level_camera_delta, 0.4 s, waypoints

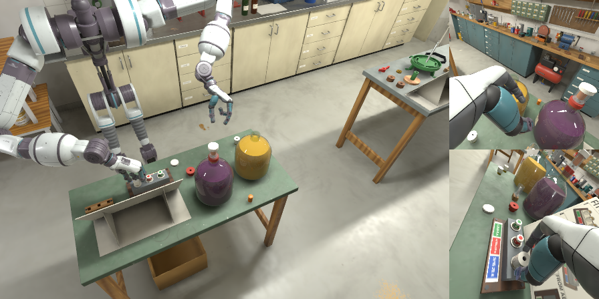R -420 1086 797, -1 100 -3, 100 1 3, 22, tips 22 28 153, 22 88 155, 9 54 93. L -14 880 1003, -13 75 -65, -98 1 20, 23, tips 21 -27 154, 22 -88 155, 8 -54 93. Base. Camera 1185, 1 74 68, 100 -1 0

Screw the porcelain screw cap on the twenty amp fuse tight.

R501500500503425500501t500500500i500500500m500500500 L500500500500500500501t500500500i500500500m500500500 B500500500
